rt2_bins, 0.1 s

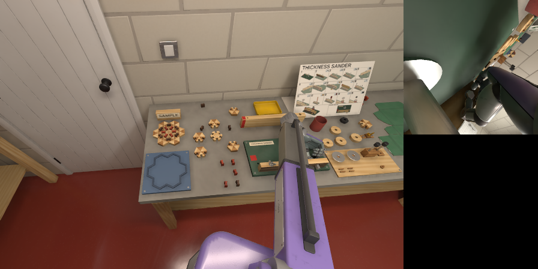R 622 -173 43, -89 -40 -21, 46 -81 -36, 9, tips 17 28 104, 18 67 105, 6 36 87, -8 31 79, -18 32 70. Base. Camera 27 196 832, 57 20 -80, 33 -94 0

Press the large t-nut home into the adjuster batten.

0 128 128 128 127 128 128 246 128 130 128 128 126 128 128 128 128 128 128 128 128 128 128 128 128 128
